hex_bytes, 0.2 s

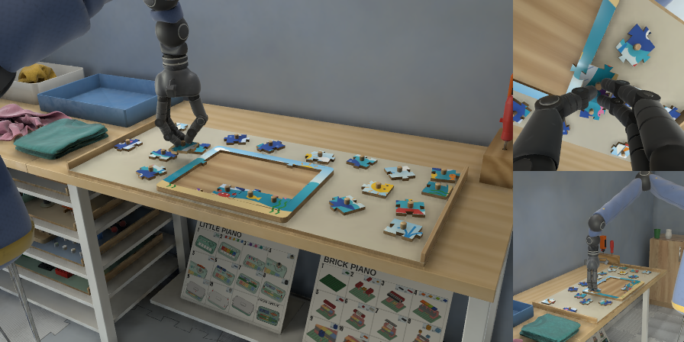R -204 490 1249, 0 100 1, -99 0 13, 2, tips 0 -14 176, 15 13 178, -15 8 177. Camera 570, -2 43 90, 100 4 0

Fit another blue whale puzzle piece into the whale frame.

98F74E7F780F81744EFFF800800800800800800800800800
